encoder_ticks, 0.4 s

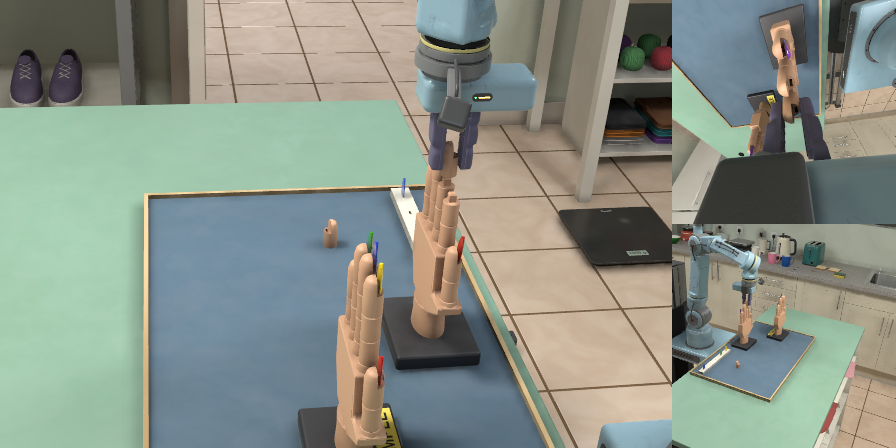R joints -4 1 -19 99 -29 97 47, 418 -89 236, 0 0 -100, -100 0 0, 16. Torso joints 407. Camera 676 782 688, -15 -85 -51, -99 15 5
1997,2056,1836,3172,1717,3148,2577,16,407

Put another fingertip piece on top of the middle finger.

1999,2058,1836,3194,1732,3117,2589,0,407
